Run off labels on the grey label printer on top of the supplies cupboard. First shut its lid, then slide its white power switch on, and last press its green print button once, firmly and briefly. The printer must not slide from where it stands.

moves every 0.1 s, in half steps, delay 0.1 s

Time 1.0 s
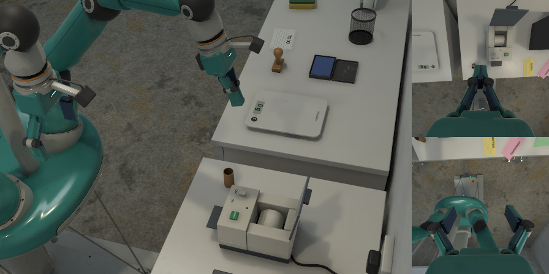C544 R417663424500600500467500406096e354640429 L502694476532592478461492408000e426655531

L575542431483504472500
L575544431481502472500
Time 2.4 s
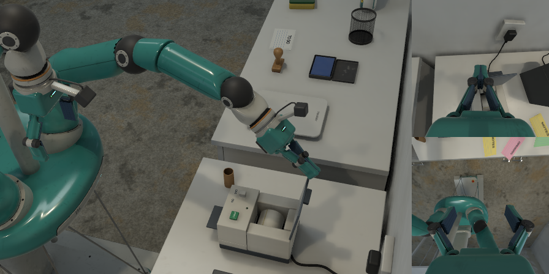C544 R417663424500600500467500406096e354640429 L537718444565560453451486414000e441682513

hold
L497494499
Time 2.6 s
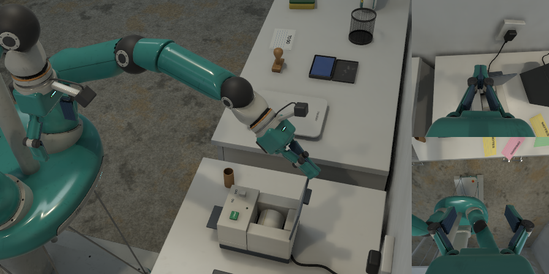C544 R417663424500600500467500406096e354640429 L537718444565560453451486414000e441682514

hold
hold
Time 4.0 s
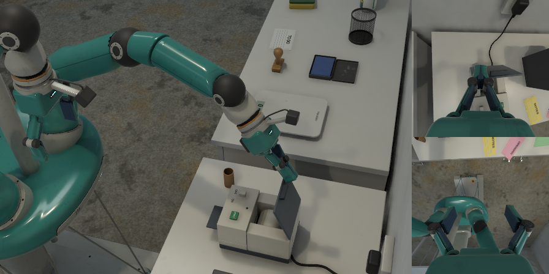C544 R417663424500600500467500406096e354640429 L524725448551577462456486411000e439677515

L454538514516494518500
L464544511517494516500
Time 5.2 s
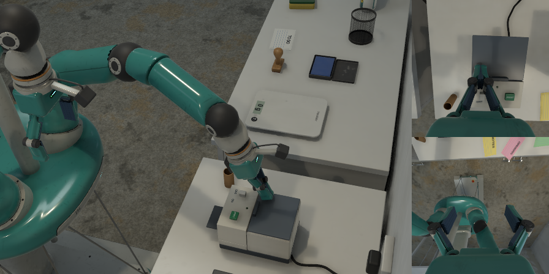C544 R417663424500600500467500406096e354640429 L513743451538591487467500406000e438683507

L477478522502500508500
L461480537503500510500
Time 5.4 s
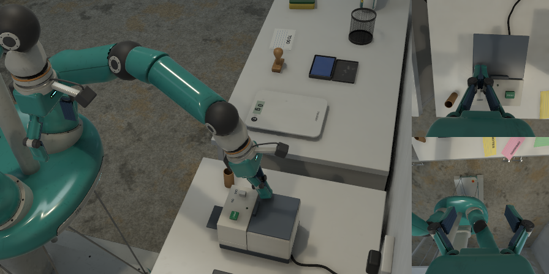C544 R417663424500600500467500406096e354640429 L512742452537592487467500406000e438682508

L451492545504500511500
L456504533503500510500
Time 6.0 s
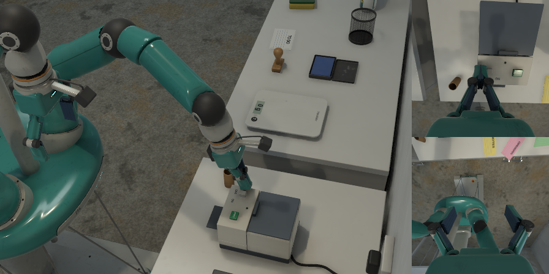C544 R417663424500600500467500406096e354640429 L501743458530595490467500406000e435671515

L492498480
L494498487
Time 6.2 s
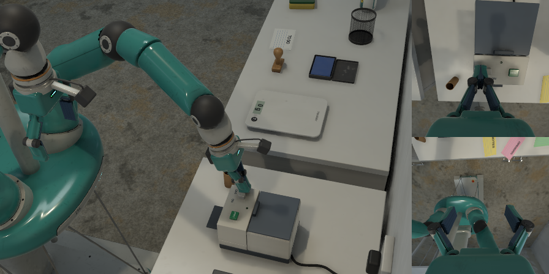C544 R417663425500600500467500406096e354640429 L501743456529595490467500406000e435672513

hold
hold
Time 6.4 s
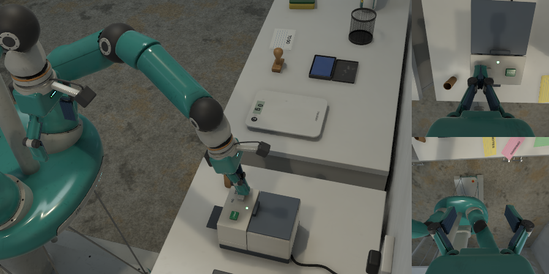C544 R417663424500600500467500406096e354640429 L500743455529595490467500406000e434672512

hold
hold
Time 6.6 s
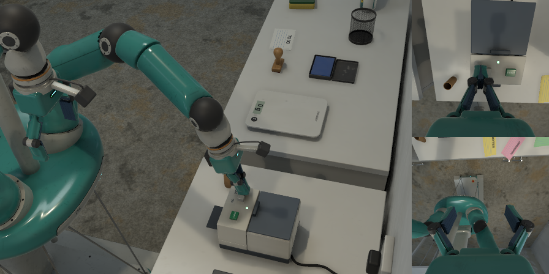C544 R417663425500600500467500406096e354640429 L500743455529595490467500406000e434672512

L501482502
L497470499
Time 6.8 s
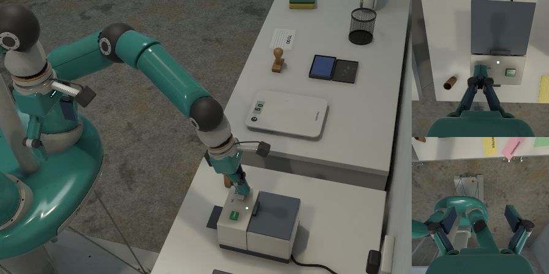C544 R417663424500600500467500406096e354640429 L500743455529595490467500406000e434672512

L490466480
L481476458
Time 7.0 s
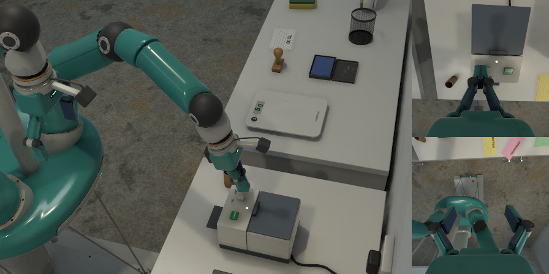C544 R417663425500600500467500406096e354640429 L500739455529595489467500406000e434672512

L474488437
L472502429
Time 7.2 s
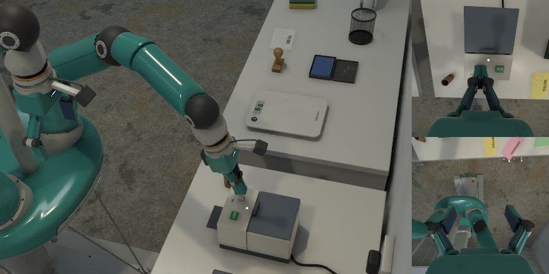C544 R417663425500600500467500406096e354640429 L498737449529595489467500406000e433673509

L479514446
L488522468
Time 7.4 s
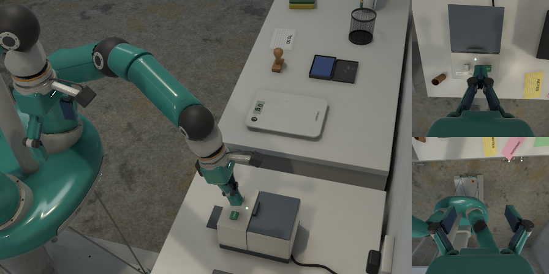C544 R417663424500600500467500406096e354640429 L495738442529595490467500406000e431676504

L496524489
L499522496
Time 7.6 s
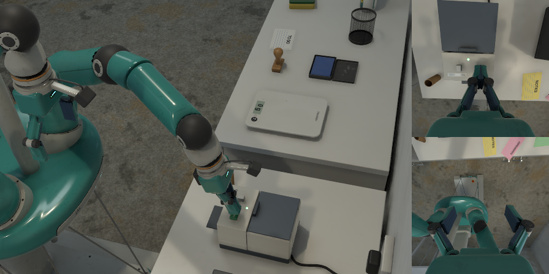C544 R417663424500600500467500406096e354640429 L494741439529595490467500406000e431679500

L498514501
L498502501
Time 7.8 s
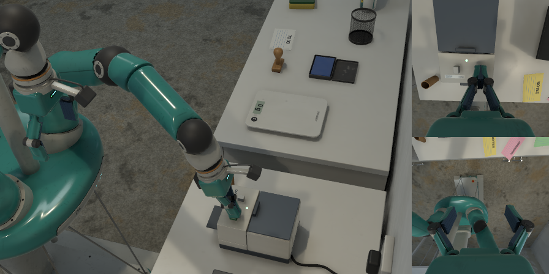C544 R417663424500600500467500406096e354640429 L494743439529595490467500406000e431680500

L498480501
L498460501
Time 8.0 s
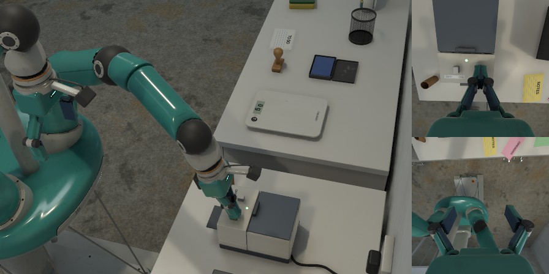C544 R417663424500600500467500406096e354640429 L494743439529595490467500406000e431679500

L500464500
hold
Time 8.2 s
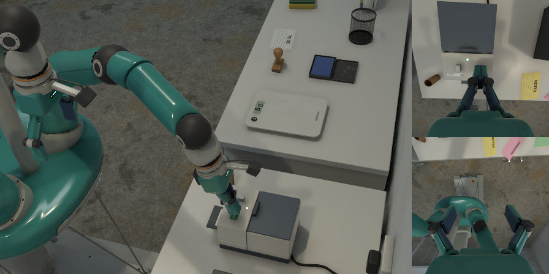C544 R417663424500600500467500406096e354640429 L494738439529595490467500406000e431679500

hold
hold
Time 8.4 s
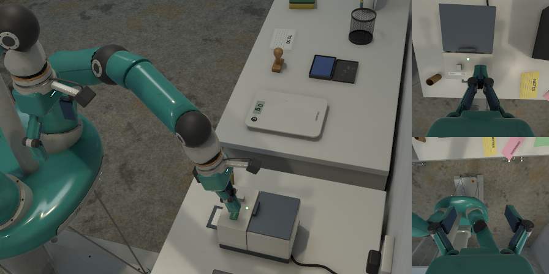C544 R417663424500600500467500406096e354640429 L494738439529595490467500406000e431679500

hold
L490474503500500500540
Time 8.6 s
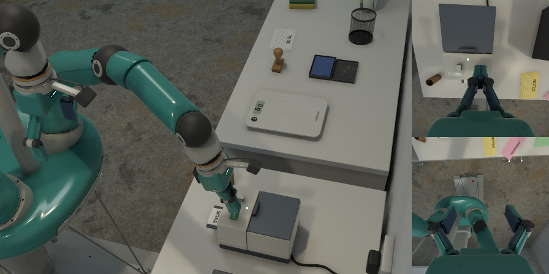C544 R417663424500600500467500406096e354640429 L494738439529595490467500406000e431679500

L481448508500500500540
L466426513500500500540
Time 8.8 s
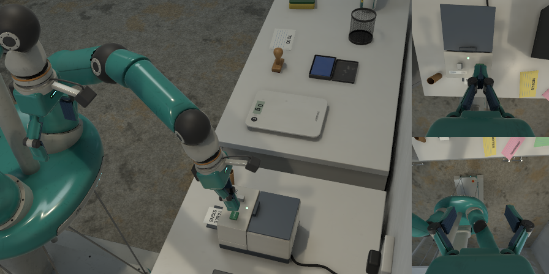C544 R417663424500600500467500406096e354640429 L493735439529595490467500406000e430678500

L451420517500500500540
L439418521500500500540
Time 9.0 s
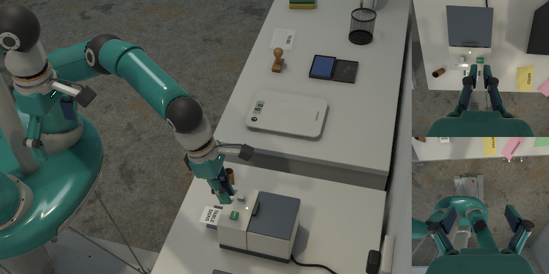C544 R417663424500600500467500406096e354640429 L489727441529595489467500406020e428673502

L434424525501500502540
L442440522501500502540
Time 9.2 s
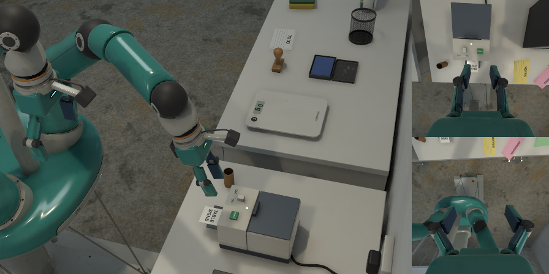C544 R417663424500600500467500406096e354640429 L482718443530595489467500406048e424665506

L457460516500500500540
L478480509500500500527
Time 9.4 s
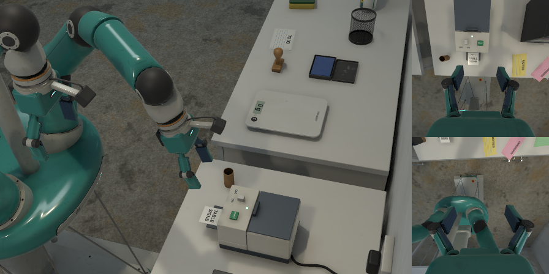C544 R417663425500600500467500406096e355640429 L476713445529595489467500406076e420659510

L492492502
hold
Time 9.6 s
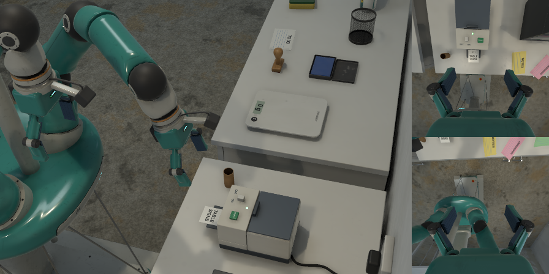C544 R417663425500600500467500406096e354640429 L475711446530595489467500406096e418656512

hold
hold
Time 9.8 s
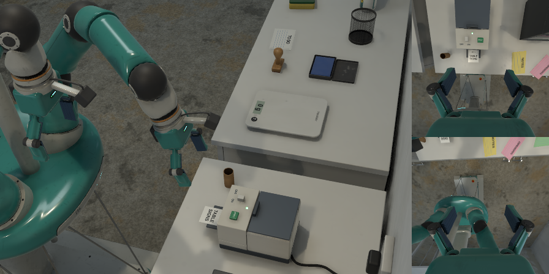C544 R417663424500600500467500406096e354640429 L475711446529595489467500406096e418656512

hold
hold
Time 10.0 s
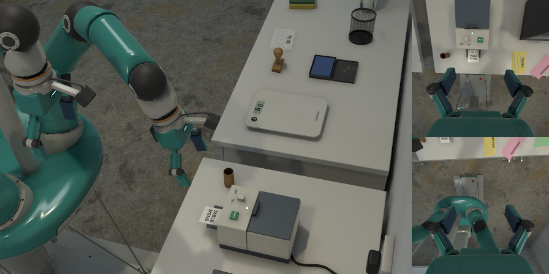C544 R417663424500600500467500406096e354640429 L475711446529595489467500406096e418656512

hold
hold
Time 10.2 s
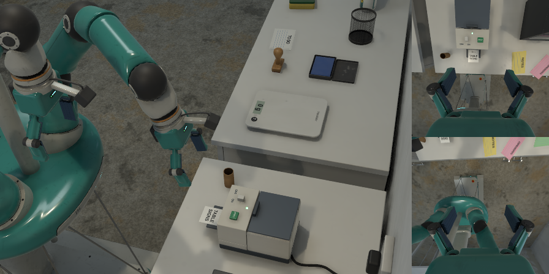C544 R417663424500600500467500406096e354640429 L475711446529595489467500406096e418657512

hold
hold
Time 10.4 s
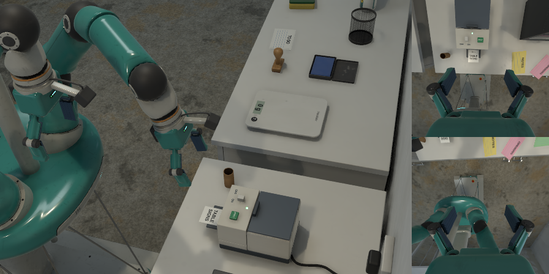C544 R417663424500600500467500406096e354640429 L475711446529595489467500406096e418657512

hold
hold
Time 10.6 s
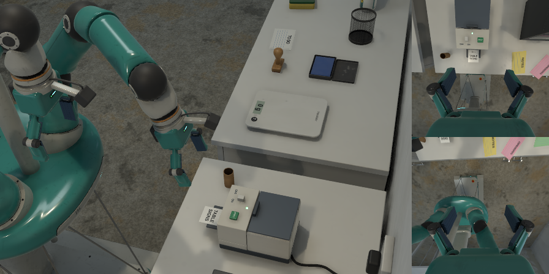C544 R417663424500600500467500406096e354640429 L475711446529595489467500406096e418657512

hold
hold
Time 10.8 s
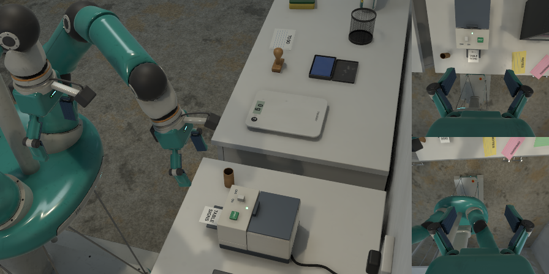C544 R417663424500600500467500406096e354640429 L475711446529595489467500406096e418657512

hold
hold
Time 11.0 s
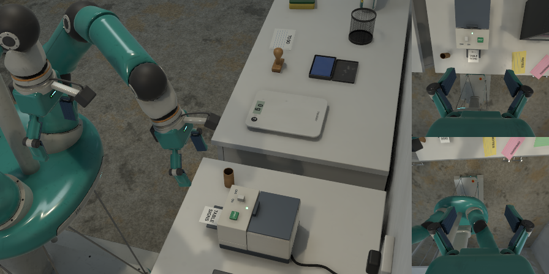C544 R417663424500600500467500406096e354640429 L475711446529595489467500406096e418657512

done
